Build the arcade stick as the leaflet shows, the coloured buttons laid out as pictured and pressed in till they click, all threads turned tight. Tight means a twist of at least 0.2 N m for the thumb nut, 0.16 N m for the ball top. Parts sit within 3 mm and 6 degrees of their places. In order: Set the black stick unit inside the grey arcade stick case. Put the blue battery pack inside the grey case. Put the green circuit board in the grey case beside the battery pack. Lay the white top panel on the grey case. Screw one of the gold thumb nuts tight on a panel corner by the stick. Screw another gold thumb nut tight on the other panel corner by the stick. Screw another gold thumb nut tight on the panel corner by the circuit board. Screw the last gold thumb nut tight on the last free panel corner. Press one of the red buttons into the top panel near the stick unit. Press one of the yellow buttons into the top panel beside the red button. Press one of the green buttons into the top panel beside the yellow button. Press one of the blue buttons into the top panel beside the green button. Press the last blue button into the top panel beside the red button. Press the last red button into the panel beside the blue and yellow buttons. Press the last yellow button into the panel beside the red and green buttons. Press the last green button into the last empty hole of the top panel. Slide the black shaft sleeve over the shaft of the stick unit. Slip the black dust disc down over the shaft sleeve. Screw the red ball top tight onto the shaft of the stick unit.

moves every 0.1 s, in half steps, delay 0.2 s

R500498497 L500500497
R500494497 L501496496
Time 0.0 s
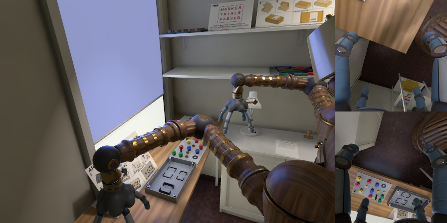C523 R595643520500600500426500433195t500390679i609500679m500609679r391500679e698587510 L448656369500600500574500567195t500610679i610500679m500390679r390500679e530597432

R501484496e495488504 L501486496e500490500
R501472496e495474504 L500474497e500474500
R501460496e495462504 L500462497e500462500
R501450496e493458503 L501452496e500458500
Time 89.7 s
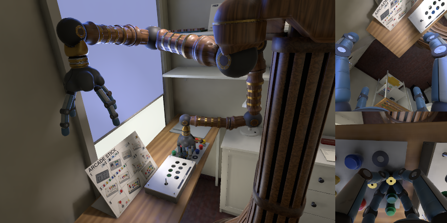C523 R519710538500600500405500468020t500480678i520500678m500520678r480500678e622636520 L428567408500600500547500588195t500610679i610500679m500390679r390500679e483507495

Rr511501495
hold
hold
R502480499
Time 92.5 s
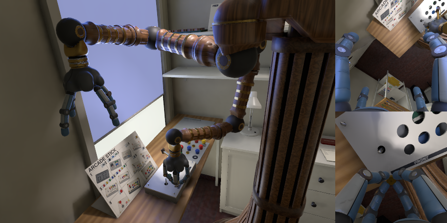C523 R498691454501600501600499494020t500481678i519499678m500520678r480500678e590634505 L428567407500600500547500588195t500610679i610500679m500390679r390500679e484507495

R494528487498484501500
R502520499
hold
hold
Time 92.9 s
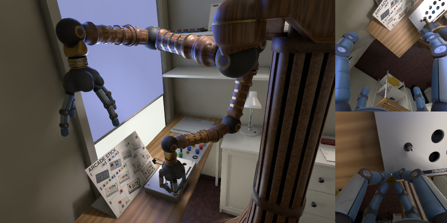C523 R494696446501600501598499521019t500481678i519500678m500520678r480500678e583631499 L428567407500600500547500588195t500610679i610500679m500390679r390500679e484507495

hold
R501506502
R501512502
R503514501
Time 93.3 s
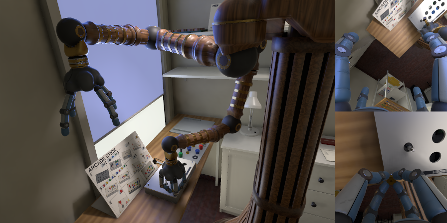C523 R494696446501600500598499520019t500481678i519500678m500520678r480500678e584631499 L428567408500600500547500588195t500610679i610500679m500390679r390500679e484507495

R504510502499500503500
R504506502
hold
hold
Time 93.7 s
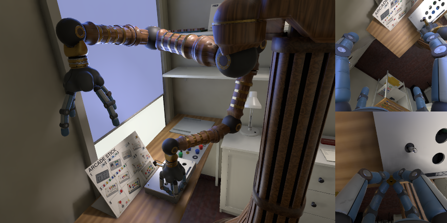C523 R494699446500600500598500520019t500481678i519500678m500520678r480499678e584632500 L428567407500600500547500588195t500610679i610500679m500390679r390500679e484507495

hold
R501500502500524500500r511502494
R501500502500550500500
R501502502500572500500
R501500502500590500500
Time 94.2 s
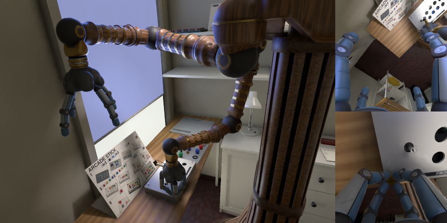C523 R494699446500600500599500513019t500481678i519500678m500520678r480500678e584632500 L428567407500600500547500588195t500610679i610500679m500390679r390500679e484507495

R503500501500598500500
R503500501500600500500
R501500502500598500500
R503500501500598500500e502498489
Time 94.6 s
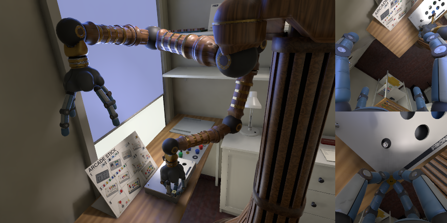C523 R494699446500600500588500452019t500481678i520500678m500520678r481500678e584632499 L428567407500600500547500588195t500610679i610500679m500390679r390500679e484507495

R503500501500598500500
R503500501500596500500
R501500502500596500500
R503500501500598500500
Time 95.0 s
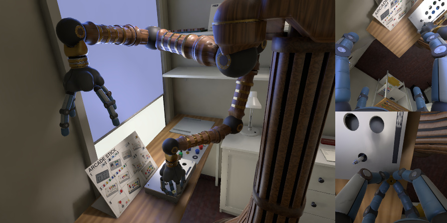C523 R494699446500600500531500405019t500481678i520499678m501520678r481500678e585632498 L428567407500600500547500588195t500610679i610500679m500390679r390500679e484507495

R503500501500598500500
R501500502500598500500
R500500500500598500500e500498486
R502500499500598500500
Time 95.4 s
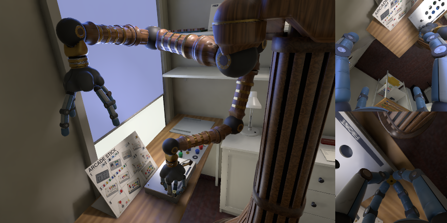C523 R494699446500600500459500409019t500481678i520499678m501520678r481500678e586632497 L428567408500600500547500588195t500610679i610500679m500390679r390500679e484507495

R502500499500598500500i489501495m499490495r509500495
R500500500500596500500
R501500502500596500500
R501500502501598502500
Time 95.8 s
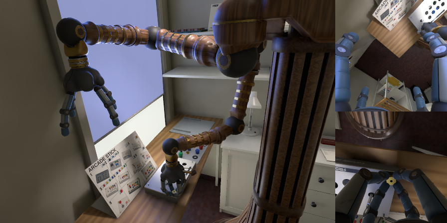C523 R494699446500600500408500462019t500481678i520499678m500520678r481500678e587631495 L428567407500600500547500588195t500610679i610500679m500390679r390500679e484507495

R501500502501598502500
R501500502500598500500
R501500502498598501500e503498486
R501500502500598500500
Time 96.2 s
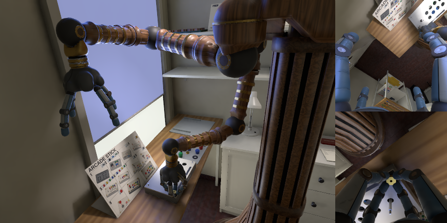C523 R494699446500600500406500534019t500481678i519500678m500520678r480499678e587631494 L428567407500600500547500588195t500610679i610500679m500390679r390500679e483507495

R501500502500598500500r511502495
R501500502501598502500
R501500502501596502500
R501500502500596500500
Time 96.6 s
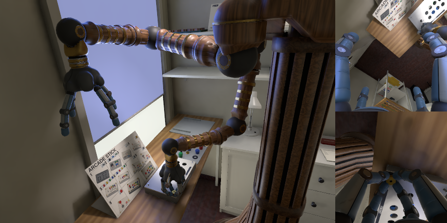C523 R494699446501600500455501589019t500481678i519500678m499519678r480499678e588631492 L428567407500600500547500588195t500610679i610500679m500390679r390500679e484507495

R501500502500598500500t500506497i491500496m502492496r510502495
R501500502500586500500t500503499i496500498m501496498r505501498
R501500502501566502500t500499500i501500500m500501500r500499500
R501500502501528502500i501500500r499500500
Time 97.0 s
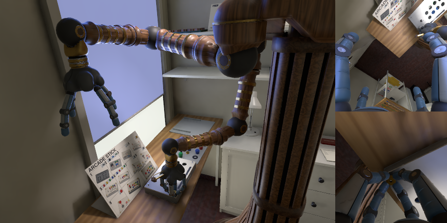C523 R494699446501600500527500596019t500481678i519500678m499520678r480499678e589631490 L428567407500600500547500588195t500610679i610500679m500390679r390500679e484507495

R503500501500486500500t500498500i502500500m500501500r498500500
R503500501500448500500t500498500i502500500m500502500e498498497
R504498502500422500500t500496500i504500500m500504500r497500500
R503498501500408500500m500503500
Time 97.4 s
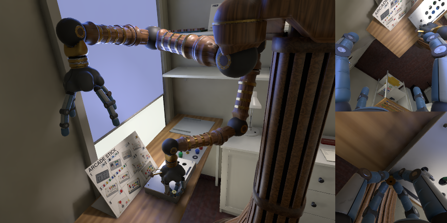C523 R494699446500600500548500588023t500479678i520500678m499522678r478499679e589631490 L428567407500600500547500588195t500610679i610500679m500390679r390500679e484507495

R503498501500404500500i504500500r497500500
R503498501498404501500t500498500m501502500
R503500501498406501500
R504500502500406500500t500499501i502500501r499501500
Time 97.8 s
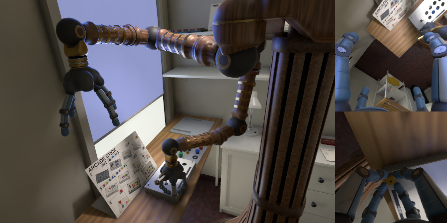C523 R494699446501600500484500599030t500475678i524500678m499525678r475499679e588631491 L428567407500600500547500588195t500610679i610500679m500390679r390500679e484507495

R503498501500406500500t500499501m500501501
R503498501500406500500
R503498501500404500500e496498498
R503498501500404500500
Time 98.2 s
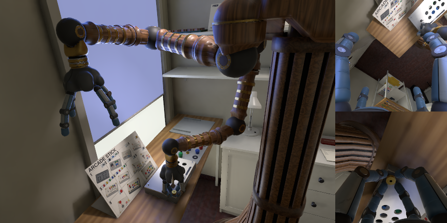C523 R494699446500600500423500564033t500474679i526500679m500526678r474500679e587631494 L428567408500600500547500588195t500610679i610500679m500390679r390500679e484507495

R503498501500406500500
R501500502500406500500
R501500502500406500500
R501498502500406500500
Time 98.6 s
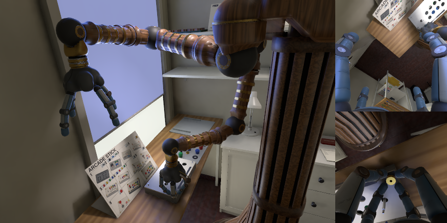C523 R494699446500600500400500496034t500473679i527500679m500527679r474500679e587631494 L428567407500600500547500588195t500610679i610500679m500390679r390500679e484507495

R503498501500406500500
R504498499500406500500
R503498501500404500500
R503498501500404500500
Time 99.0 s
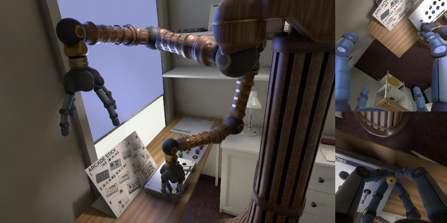C523 R494699446500600500428500431034t500473679i527500679m500527679r474500679e586631496 L428567408500600500547500588195t500610679i610500679m500390679r390500679e484507495

R503498501500406500500
R503500501500406500500e499500498
R503500501500406500500
R503498501500406500500
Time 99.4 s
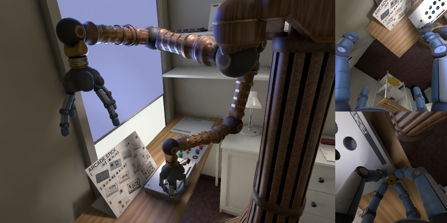C523 R494699446500600500492500400034t500473679i527500679m500527679r474500679e585631497 L428567407500600500547500588195t500610679i610500679m500390679r390500679e484507495

R501498502498406501500
R503498501498418501500t500505500i495500500m500494500r505500500
R504498502500440500500
R503500501500466500500t500506500i494500500m500494500r505500500
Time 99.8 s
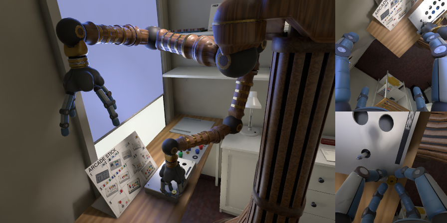C523 R494699446500600500560500420034t500473679i527500679m500527679r474500679e585631498 L428567407500600500547500588195t500610679i610500679m500390679r390500679e484507495

R501500502500488500500t500506500i494500500m500494500r505500500
Rt500506500i494500500m500499499r505500500
R503498501501500502500t500501499i498500499m500497498r501500499
Rt500504497i494500496m500492496r505500497
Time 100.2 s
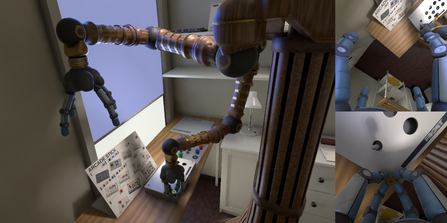C523 R494699446501600500581499442022t500480679i521500680m500522680r479500679e584631499 L428567407500600500547500588195t500610679i610500679m500390679r390500679e484507495

Rt500507496i490500494m500486494r510499495
R503498501498514501500t500509495i487500493m500485493r513500493
R503498501498536501500
R501498502500560500500
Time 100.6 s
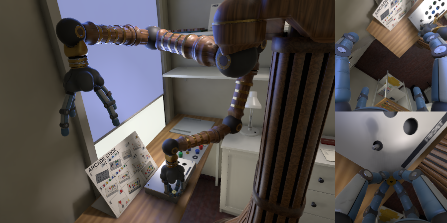C523 R494699446500600500581500442020t500481679i520500679m500521679r480500679e585632499 L428567407500600500547500588195t500610679i610500679m500390679r390500679e484507495

R501498502500580500500r511501494
R501498502500592500500
R503498501500596500500
R503498501500598500500e503498486
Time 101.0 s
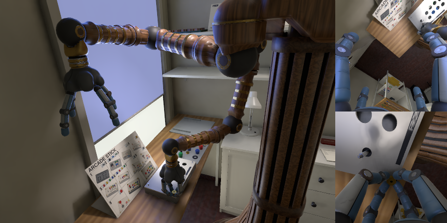C523 R494699446500600500550500414019t500481679i520500679m500520679r481500678e585632498 L428567407500600500547500588195t500610679i610500679m500390679r390500679e484507495

R501498502500598500500
R503498501501596502500
R501498502501596502500
R501498502500596500500
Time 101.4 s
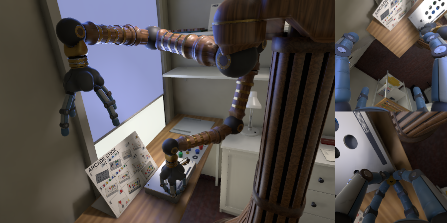C523 R494699446500600500479500402019t500481679i520500679m500520679r481500678e586631497 L428567407500600500547500588195t500610679i610500679m500390679r390500679e484507495

R501498502500598500500
R501498502500598500500m496487493
R501498502500596500500m491487493
R501496502500596500500
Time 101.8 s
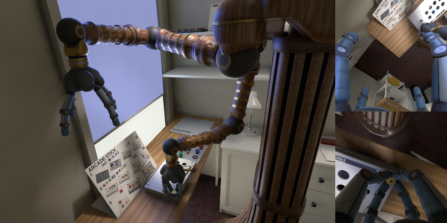C523 R494699446500600500419500442020t500480679i519499679m505520679r480500678e587631496 L428567407500600500547500588195t500610679i610500679m500390679r390500679e484507495

R501496502500598500500m493490495
R501496502500598500500e502498484
R502496503500596500500
R502496503500596500500i490499495m494490495
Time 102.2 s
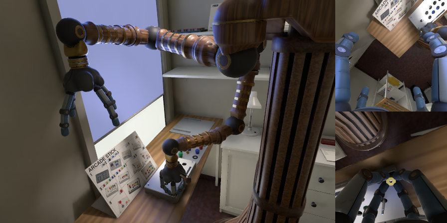C523 R494699446500600500401500512018t500481679i519500679m502518679r480499679e587631495 L428567407500600500547500588195t500610679i610500679m500390679r390500679e484507495

R502498503500596500500
R502498503500598500500
R502496503500598500500
R504496502500596500500i491498495m493490495r513503494
